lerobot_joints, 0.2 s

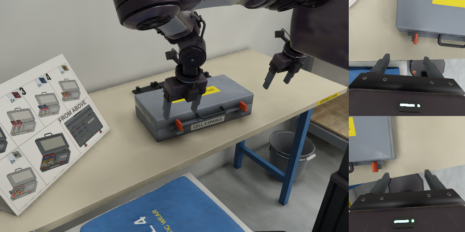R joints -10 35 -48 135 8 -91 52, 307 -89 147, 31 0 -95, -5 -100 -2, 87. L joints 57 96 -90 139 -51 -31 119, 300 317 158, 25 0 -97, -5 -100 -2, 83. Torso joints 884. Base. Camera -371 738 638, 73 -43 -53, -51 -86 0
{"right_j1.pos": -9.8, "right_j2.pos": 35.3, "right_j3.pos": -47.6, "right_j4.pos": 135.4, "right_j5.pos": 7.8, "right_j6.pos": -91.4, "right_j7.pos": 51.9, "right_grip.pos": 79, "left_j1.pos": 57.4, "left_j2.pos": 95.8, "left_j3.pos": -90.4, "left_j4.pos": 138.8, "left_j5.pos": -51.3, "left_j6.pos": -30.5, "left_j7.pos": 119.2, "left_grip.pos": 76, "t1.pos": 883.9, "forward.pos": 0.0, "left.pos": 0.0, "turn_left.pos": 0.0}

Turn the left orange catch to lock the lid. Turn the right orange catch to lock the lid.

{"right_j1.pos": -13.3, "right_j2.pos": 40.3, "right_j3.pos": -44.5, "right_j4.pos": 138.8, "right_j5.pos": 3.2, "right_j6.pos": -88.3, "right_j7.pos": 56.8, "right_grip.pos": 87, "left_j1.pos": 56.0, "left_j2.pos": 102.5, "left_j3.pos": -92.6, "left_j4.pos": 142.3, "left_j5.pos": -43.6, "left_j6.pos": -31.8, "left_j7.pos": 112.9, "left_grip.pos": 86, "t1.pos": 883.5, "forward.pos": 0.0, "left.pos": -0.2, "turn_left.pos": 0.0}
